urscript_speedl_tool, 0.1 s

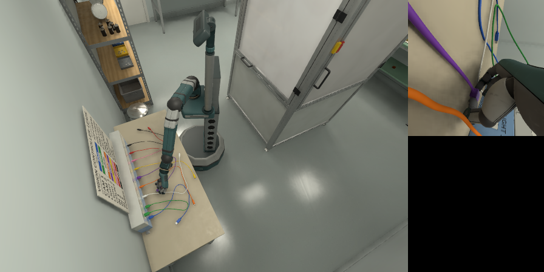R -309 1280 380, -66 66 -37, 49 0 -87, 9, tips 18 30 106, 18 64 108, 6 43 75. Base. Camera 1283, 1 84 54, 100 -1 0

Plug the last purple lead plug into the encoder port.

speedl(in_tool([0.000, 0.000, 0.000, 0.00, 0.00, 0.00]), a=5)
rq_move(241)
set_thumb([0.000, 0.000, 0.000])
set_index([0.014, -0.021, 0.001])
set_middle([0.000, 0.000, 0.000])
set_base([0.000, 0.000, 0.00])
